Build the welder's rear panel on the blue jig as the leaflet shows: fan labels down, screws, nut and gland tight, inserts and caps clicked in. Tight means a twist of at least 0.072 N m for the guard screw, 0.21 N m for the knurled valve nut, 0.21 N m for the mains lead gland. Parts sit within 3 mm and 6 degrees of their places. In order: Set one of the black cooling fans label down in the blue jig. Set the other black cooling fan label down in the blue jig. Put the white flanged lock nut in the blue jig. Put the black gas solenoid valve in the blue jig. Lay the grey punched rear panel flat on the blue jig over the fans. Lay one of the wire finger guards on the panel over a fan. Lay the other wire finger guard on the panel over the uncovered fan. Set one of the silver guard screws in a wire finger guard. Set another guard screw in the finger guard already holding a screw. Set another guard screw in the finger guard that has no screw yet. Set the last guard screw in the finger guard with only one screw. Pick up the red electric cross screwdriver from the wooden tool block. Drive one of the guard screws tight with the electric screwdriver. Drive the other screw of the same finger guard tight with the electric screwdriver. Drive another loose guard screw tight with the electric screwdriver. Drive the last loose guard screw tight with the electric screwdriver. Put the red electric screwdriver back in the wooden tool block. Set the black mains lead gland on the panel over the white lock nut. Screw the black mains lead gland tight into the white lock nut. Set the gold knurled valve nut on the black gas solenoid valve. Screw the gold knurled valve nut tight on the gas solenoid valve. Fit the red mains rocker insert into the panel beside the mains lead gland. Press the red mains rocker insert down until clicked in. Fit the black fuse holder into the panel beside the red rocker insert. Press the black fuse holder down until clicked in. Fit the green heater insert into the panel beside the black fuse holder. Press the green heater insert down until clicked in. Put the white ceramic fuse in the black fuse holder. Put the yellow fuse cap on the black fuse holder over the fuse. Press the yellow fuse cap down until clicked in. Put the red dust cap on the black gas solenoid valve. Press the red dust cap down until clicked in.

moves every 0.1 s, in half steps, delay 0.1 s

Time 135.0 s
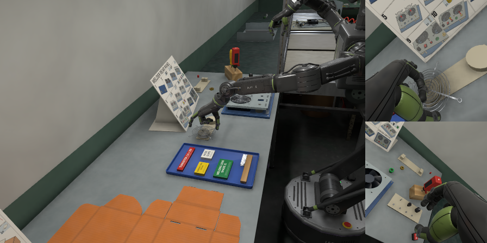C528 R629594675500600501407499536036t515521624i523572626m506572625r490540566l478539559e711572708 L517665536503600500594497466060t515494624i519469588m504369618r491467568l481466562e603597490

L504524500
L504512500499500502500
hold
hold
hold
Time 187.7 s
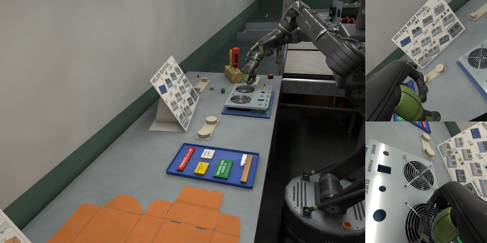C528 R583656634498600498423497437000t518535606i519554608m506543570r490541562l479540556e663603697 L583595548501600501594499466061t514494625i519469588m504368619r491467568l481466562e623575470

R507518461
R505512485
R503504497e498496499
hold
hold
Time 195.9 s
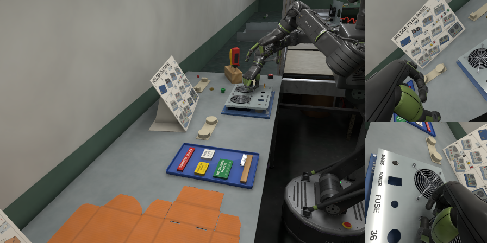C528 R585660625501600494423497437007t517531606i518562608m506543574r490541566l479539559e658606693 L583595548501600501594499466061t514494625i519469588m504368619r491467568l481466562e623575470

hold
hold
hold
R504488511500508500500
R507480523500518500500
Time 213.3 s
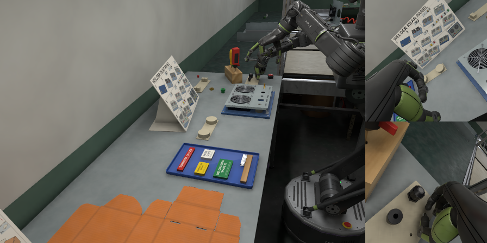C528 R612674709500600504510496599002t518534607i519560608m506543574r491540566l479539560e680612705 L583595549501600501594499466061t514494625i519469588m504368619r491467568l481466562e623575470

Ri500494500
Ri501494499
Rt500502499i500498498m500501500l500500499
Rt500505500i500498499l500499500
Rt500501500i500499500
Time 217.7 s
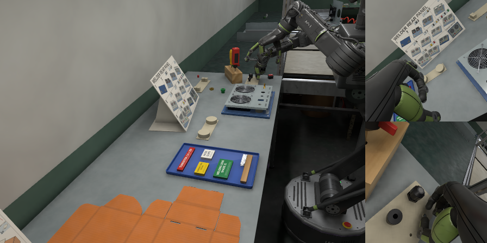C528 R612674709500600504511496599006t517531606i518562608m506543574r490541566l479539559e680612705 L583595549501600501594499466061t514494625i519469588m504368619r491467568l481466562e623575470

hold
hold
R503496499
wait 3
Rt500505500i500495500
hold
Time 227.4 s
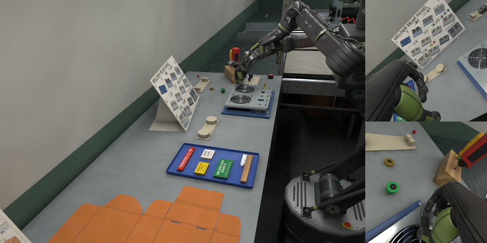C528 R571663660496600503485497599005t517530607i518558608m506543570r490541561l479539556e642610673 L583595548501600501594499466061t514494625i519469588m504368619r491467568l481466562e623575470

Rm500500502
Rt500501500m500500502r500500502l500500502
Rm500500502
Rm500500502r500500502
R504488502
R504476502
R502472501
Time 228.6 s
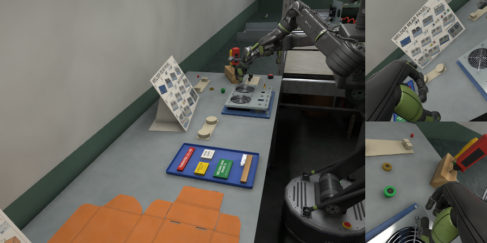C528 R571658660496600503485497599006t517531606i518562608m506543574r490540566l478539559e642608674 L583595548501600501594499466061t514494625i519469588m504368619r491467568l481466562e623575470

hold
Rt501497504i499505506m499500505
Rt501486514i498517515m499502520
Rt501470517i502532516m498523542
Rt499465512i505532509m498555544
Rt498471503i507524501m501554528
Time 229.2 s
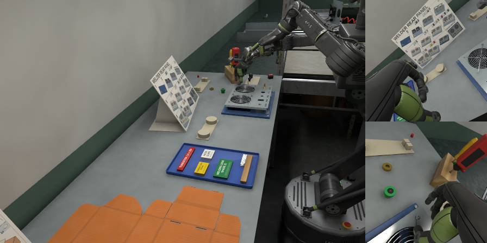C528 R571658660496600503485497599045t518510623i517588625m505554608r490540566l478539559e642608674 L583595548501600501594499466061t514494625i519469588m504368619r491467568l481466562e623575470

Rt497485499i505511499m502540508
Rt498493498i503505499m502517500
Rt499498499
Ri500501500m500503500
R502492501t500513501i500488501m500490500
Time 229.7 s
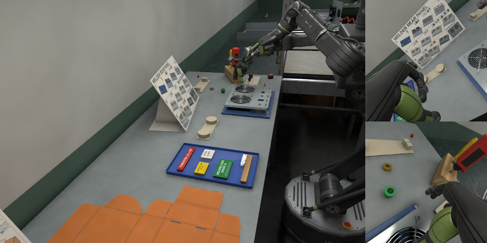C528 R571658660496600503485497599096t515488623i524606624m506606625r490540566l478539559e642608674 L583595548501600501594499466061t514494625i519469588m504368619r491467568l481466562e623575470

R502476501t500518501i500484501m500487500e495484498
R504454502t500517501m500488500e497472503
R504428502502500501500t500507500i500491499m500488500e497462503
R504408502t500504500i500495500m500495500e497438503
R502398501501500498500m500495500e495412498 Le500498500
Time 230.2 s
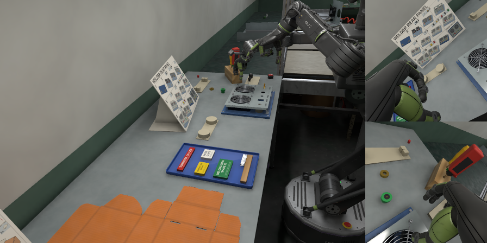C528 R571646660496600503485496599067t515506624i524587625m506589625r490540566l478539559e642603675 L583595548501600501594499466061t514494625i519469588m504368619r491467568l481466562e623575470

R503396503m500498500e499400493
R503392503e505398489
R505396513e511402490
R507408538e520420500
R507430567499500497500
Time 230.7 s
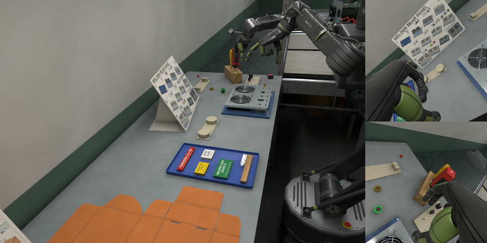C528 R571619662496600503485496599063t515508624i524586625m506586625r490540566l478539559e643577674 L583595548501600501594500466061t514494625i519469588m504368619r491467568l481466562e623574470

R509458592499502497500
R510484603
R509496610499502497500
R508498607e525504531
R509496605e524502529
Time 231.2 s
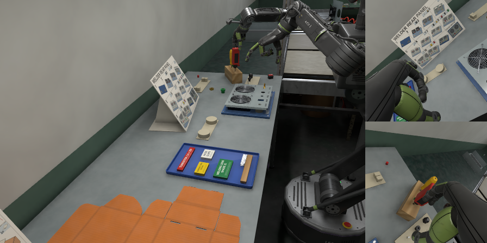C528 R573612687499600501486498599063t515508624i524586625m506586625r490540566l478539559e650572682 L583595549501600501594499466061t514494625i519469588m504368619r491467568l481466562e623574470

R512496604498502499500e520506524
R512500600e511512518
R508506587e509510513
R506512560500500500500
R505514533
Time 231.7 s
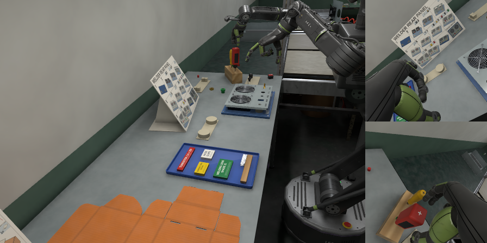C528 R575613713500600500487500599063t515508624i524586625m506586625r490540566l478539559e655574688 L583595549501600501594499466061t514494625i519469588m504368619r491467568l481466562e623574470

R504508515
R503500503
hold
hold
hold
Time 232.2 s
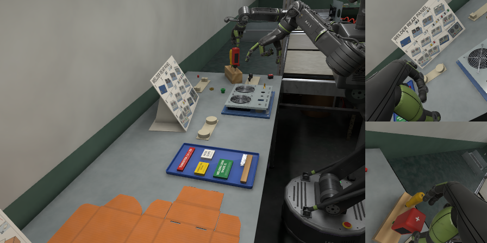C528 R576614715500600500487500599063t515508624i524586625m506586625r490540566l478539559e656575689 L583595549501600501594499466061t514494625i519469588m504368619r491467568l481466562e623574470

hold
R503498499
R503498497
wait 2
R502510501
R503524499500502500500
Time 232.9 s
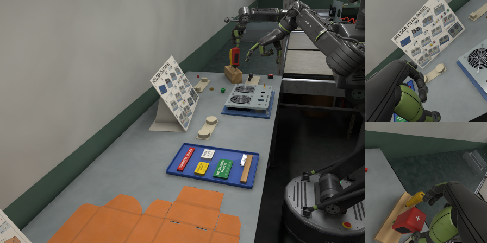C528 R576614715500600500487500599063t515508624i524586625m506586625r490540566l478539559e656575689 L583595549501600501594499466061t514494625i519469588m504368619r491467568l481466562e623574470

R503536499
R503540499499502502500
R503542497
R503542497
R503534499499502502500
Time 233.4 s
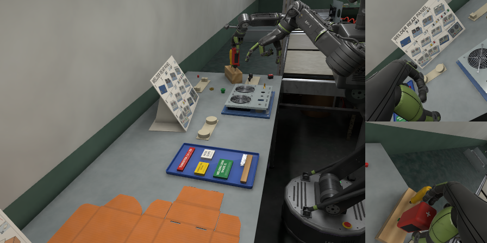C528 R576625715499600500488500599063t515508624i524586625m506586625r490540566l478539559e656580690 L583595549501600501594499466061t514494625i519469588m504368619r491467568l481466562e623574470

R503526499
R503512499
hold
R503498499
hold
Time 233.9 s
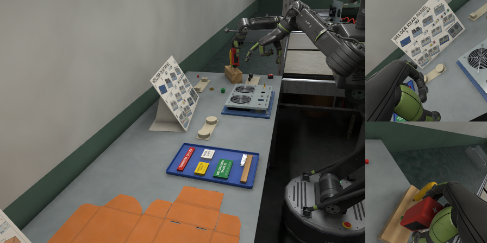C528 R576630715499600500489500599063t515508624i524586625m506586625r490540566l478539559e656583691 L583595549501600501594499466061t514494625i519469588m504368619r491467568l481466562e623574470

hold
R498498499499500497500
R496500500500498496500
hold
hold
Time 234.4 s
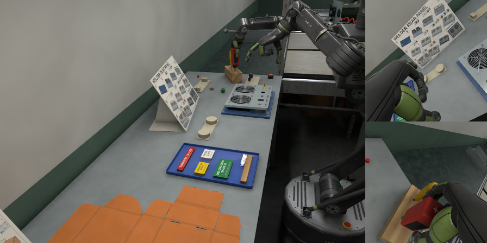C528 R575630714501600500488500599063t515508624i524586625m506586625r490540566l478539559e655583690 L583595549501600501594499466061t514494625i519469588m504368619r491467568l481466562e623574470

hold
Rt500506500i500495500m500495500
hold
Ri500495500m500495500
Rt500504500i500495500m500495500
Rt500504500i500495500m500495500
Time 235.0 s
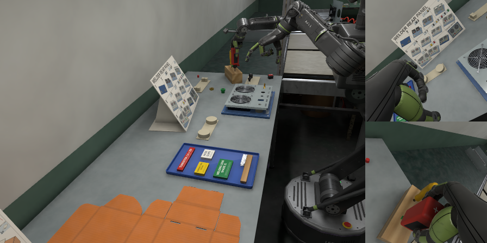C528 R575630715501600500488500599052t516514624i524580625m506581625r490540566l478539559e655583690 L583595549501600501594499466061t514494625i519469588m504368619r491467568l481466562e623574470

Rt499504500i500495500m500495500
Rt499504500i500495500m500495500
Rt500504500i500495500m500495500
Ri500495500m500495500
Rt500499500i500499500m501500500
Rt501517497i499492498m500493497r500500499l501500499
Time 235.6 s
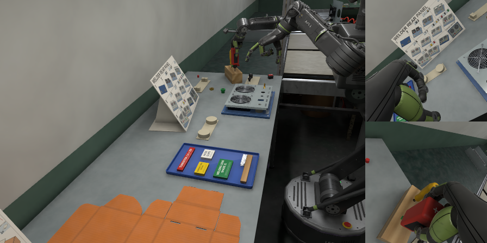C528 R575630715501600500488500599039t515519624i524573626m506573626r490540566l478539559e655583690 L583595549501600501594499466061t514494625i519469588m504368619r491467568l481466562e623574470

Rt503534489i498484495m500485494r500500497l501500497
Rt505546481i497477493m499478491
Rt504538486i498481495m499482494r500500497
Rt503531490i498484496m499485495r500500497l500500498
Rl500500498
Rr500500497l500501498
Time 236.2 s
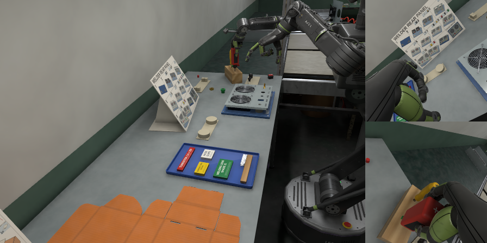C528 R575630714501600500488500599036t515521624i524572625m506572625r490540562l479539556e655583690 L583595549501600501594499466061t514494625i519469588m504368619r491467568l481466562e623574470

R503494499i499484496l501501498
R503474499r499501497l500501498
R502450501
R502436501t504535487i498482495m499483494r500501498l500500498e495468487
R503434499t504539485i498479494m499481493r500501498l500501498
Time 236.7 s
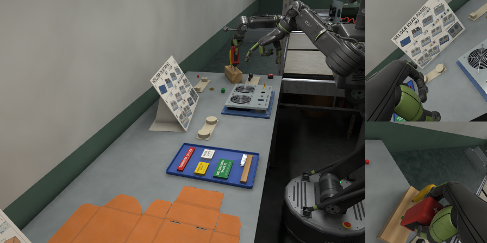C528 R575626715501600499488501599036t515521624i524572625m506572625r490541558l479541553e655581689 L583595549501600500594499466061t514494625i519469588m504368619r491467568l481466562e623574470

R504436500t505543482i497477493m499479492
R503442497r500501499
R501452487500498500500r500501499
R501466470500492500500
R501476439502484501500
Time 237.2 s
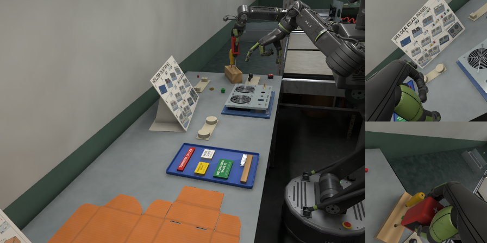C528 R575611714501600499488501599035t515522624i523572625m505572625r490542556l478542551e654574686 L583595549501600501594499466061t514494625i519469588m504368619r491467568l481466562e623575470

R503486411500478500500
R503492393500474500500e503488499
R502496389500472500500e499486493
R501498388500472500500e492490488
R501500388498472499500e486496483
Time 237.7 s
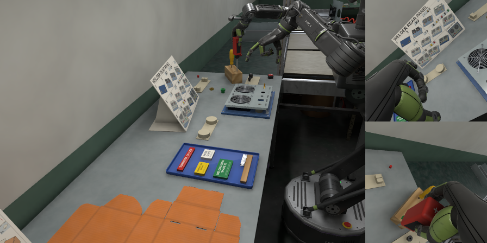C528 R574608691500600500468500595035t515522624i523572625m505572625r490543556l478542551e655571687 L583595549501600501594500466061t514494625i519469588m504368619r491467568l481466562e623574470

R500498390498472499500e481494478
R501498393500472500500e479494475
R501496388499472502500e476496471
R501498388497472501500e474494466
R500498390498472499500e474494462
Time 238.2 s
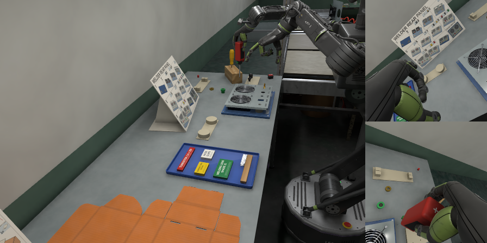C528 R573609661500600501445499583035t515522624i523572625m505572625r490543556l478542551e651569681 L583595549501600501594499466061t514494625i519469588m504368619r491467568l481466562e623574470

R502496391500472500500t504543481e472494456
R502498391500472500500e471496454
R501496393498472499500e471496452
R502498391498472499500e471498447
R502498391499472502500e473498444
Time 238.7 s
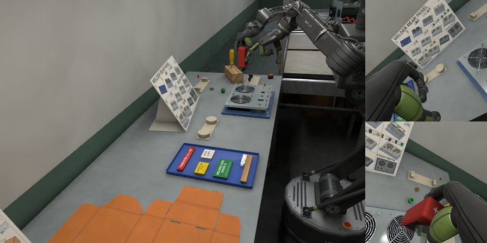C528 R572609631500600500425500566035t515522624i523572625m505572625r490543556l478542551e643567669 L583595548501600501594500466061t514494625i519469588m504368619r491467568l481466562e623574470

R502498391499472502500e473500439
R501496393499472502500e474500436
R501500397500472500500e476504436
R501504406500476500500e481506441
R501510430497482501500e486508454
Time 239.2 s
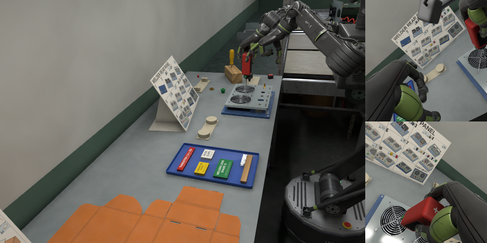C528 R571610601500600501410500545035t515522624i523572625m505572625r490543556l478542551e637567653 L583595548501600501594499466061t514494625i519469588m504368619r491467568l481466562e623574470

R502512461497490501500
R504508486
R503500497
hold
hold
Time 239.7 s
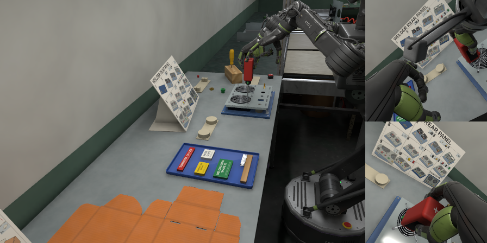C528 R571613591500600500407500536035t515522624i523572625m505572625r490543556l478542551e635569647 L583595549501600501594499466061t514494625i519469588m504368619r491467568l481466562e623574470

hold
hold
R503494503
Rt503542481i499477493
hold
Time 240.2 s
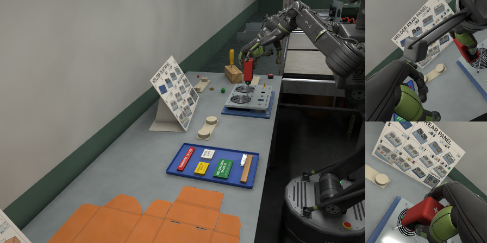C528 R570613590500600500407500537035t515522624i523572625m505572625r490543556l478542551e635569647 L583595548501600501594499466061t514494625i519469588m504368619r491467568l481466562e623574470

hold
R508500502
R515504500497498501500
R518508499
R513506500497500501500t507542482i497479494
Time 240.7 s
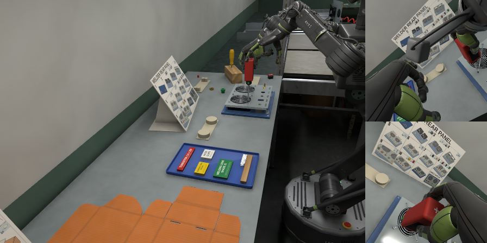C528 R571614591500600499407500536035t512522623i524572625m506573625r490543556l478542551e635569648 L583595548501600501594499466061t514494625i519469588m504368619r491467568l481466562e623574470

R508502502
hold
R504496502
hold
hold
R504494502499504502500
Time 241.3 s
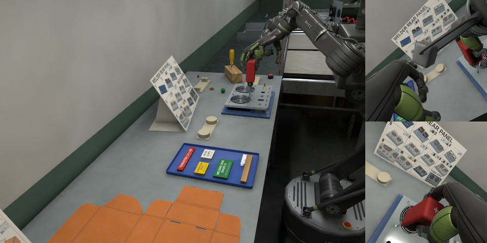C528 R573615590499600498407500536035t513522624i524572625m506573625r490543556l478542551e635570649 L583595548501600501594499466061t514494625i519469588m504368619r491467568l481466562e623574470

R503494499501508503500t507543481i498478493
R503496499501508503500
hold
R504498502500500500500
hold
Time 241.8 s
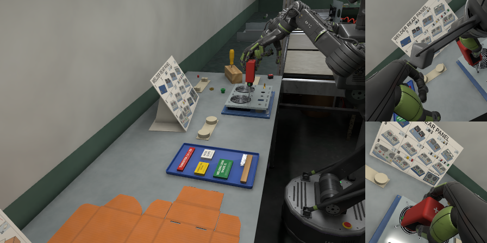C528 R573615590498600499409499540035t513522624i525572625m506573625r490543556l478542551e635570648 L583595548501600501594499466061t514494625i519469588m504368619r491467568l481466562e623574470

hold
Rt508543481i497478493
hold
R504494502
R504492502
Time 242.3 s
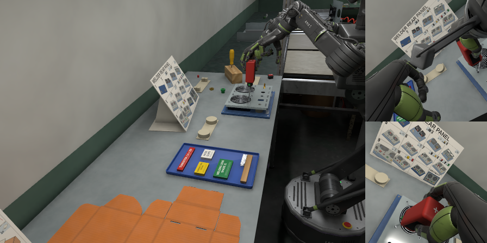C528 R573615590498600499408499540035t515522624i524572625m506572625r490543556l478542551e635570648 L583595548501600501594499466061t514494625i519469588m504368619r491467568l481466562e623574470

hold
R503496503
hold
R504498502
hold
hold
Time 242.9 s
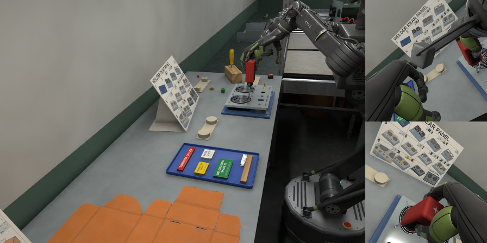C528 R573615590498600499408499540035t515522624i524572625m506572625r490543556l478542551e635570648 L583595548501600501594499466061t514494625i519469588m504368619r491467568l481466562e623574470

R504494502500494500500
R504492502501490498500
R503494503
hold
R502498501
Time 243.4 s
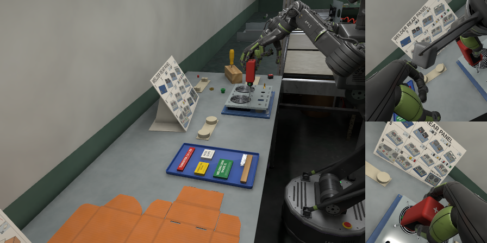C528 R573615590499600499407500536035t515522624i524572625m506572625r490543556l478542551e635570649 L583595548501600501594499466061t514494625i519469588m504368619r491467568l481466562e623574470

hold
hold
hold
R504498502
R504500502
R504500502
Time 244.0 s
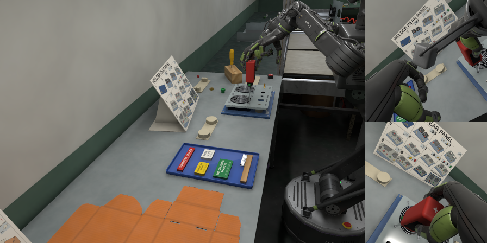C528 R573615590499600499407500536035t515522624i524572625m506572625r490543556l478542551e635570649 L583595548501600501594499466061t514494625i519469588m504368619r491467568l481466562e623574470

R504500502
R504500502
R504500502
R504500502
R504500502
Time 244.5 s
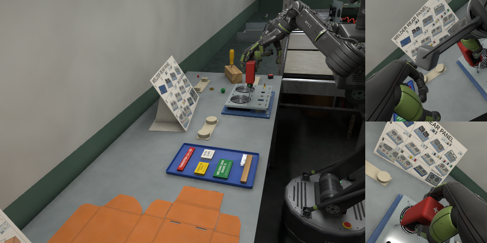C528 R573616590499600499407500536035t515522624i524572625m506572625r490543556l478542551e634571649 L583595548501600501594499466061t514494625i519469588m504368619r491467568l481466562e623574470

R504500502
R504500502
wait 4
R504500502
hold
hold
hold
R504502502
hold
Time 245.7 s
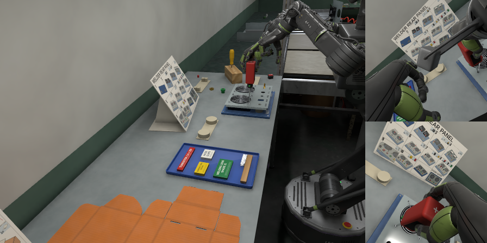C528 R573617590499600499407500536035t515522624i524572625m506572625r490543556l478542551e634571649 L583595548501600501594499466061t514494625i519469588m504368619r491467568l481466562e623574470

hold
hold
hold
hold
Rt505543482i497477493
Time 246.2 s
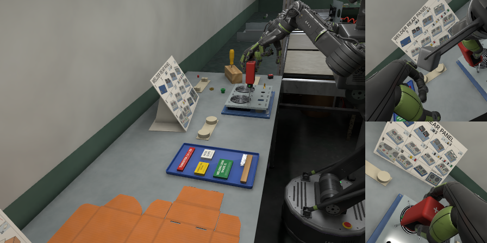C528 R573617590499600499407499536035t515522624i524572625m506572625r490543556l478542551e634571649 L583595548501600501594499466061t514494625i519469588m504368619r491467568l481466562e623574470

hold
hold
hold
hold
hold
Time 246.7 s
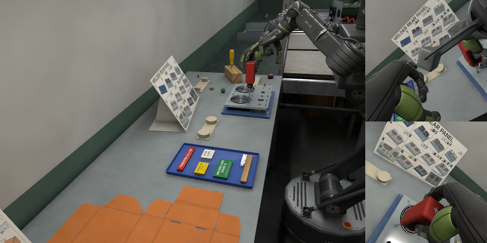C528 R573617590499600499407499536035t515522624i524572625m506572625r490543556l478542551e634571649 L583595548501600501594499466061t514494625i519469588m504368619r491467568l481466562e623574470

R502504501
hold
hold
hold
hold
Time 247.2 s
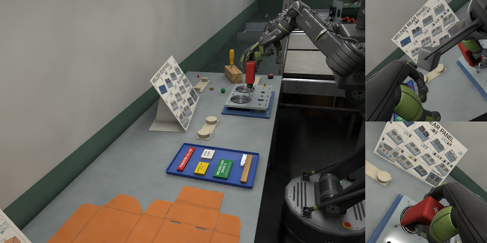C528 R573617590499600499407499536035t515522624i524572625m506572625r490543556l478542551e634571649 L583595548501600501594500466061t514494625i519469588m504368619r491467568l481466562e623574470

hold
hold
hold
R504504502
hold
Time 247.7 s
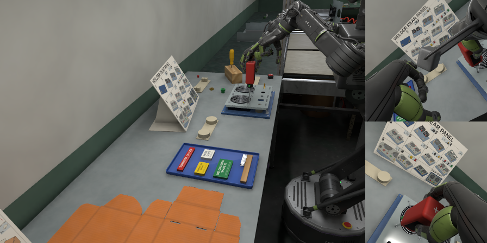C528 R573617590499600499407499536035t515522624i524572625m506572625r490543556l478542551e634571649 L583595548501600501594499466061t514494625i519469588m504368619r491467568l481466562e623574470

hold
hold
hold
hold
R504504502
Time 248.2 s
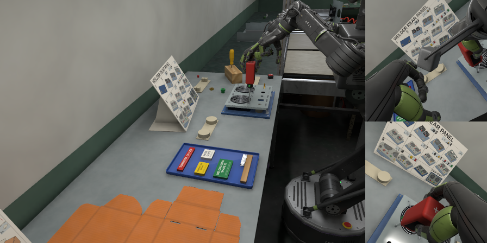C528 R573617590499600499407499536035t515522624i524572625m506572625r490543556l478542551e634571649 L583595548501600501594499466061t514494625i519469588m504368619r491467568l481466562e623574470

hold
hold
hold
hold
hold
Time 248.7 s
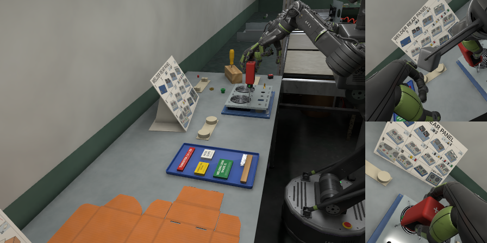C528 R573617590499600499407499536035t515522624i524572625m506572625r490543556l478542551e634571649 L583595548501600501594499466061t514494625i519469588m504368619r491467568l481466562e623574470

R504506502
R504508502
R504508502498500499500
hold
hold
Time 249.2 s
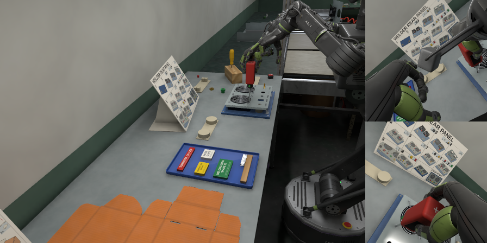C528 R573617590499600498407499536035t515522624i524572625m506572625r490543556l478542551e634572649 L583595548501600501594500466061t514494625i519469588m504368619r491467568l481466562e623574470

hold
hold
hold
hold
hold
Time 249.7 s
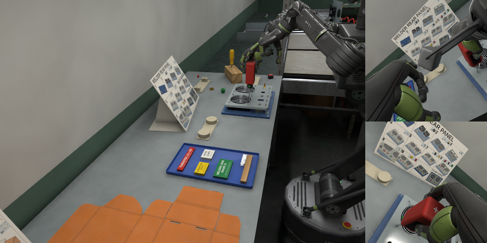C528 R573618590499600498407500536035t515522624i524572625m506572625r490543556l478542551e634572649 L583595548501600501594499466061t514494625i519469588m504368619r491467568l481466562e623574470

Rt504543482
hold
hold
hold
R504506502
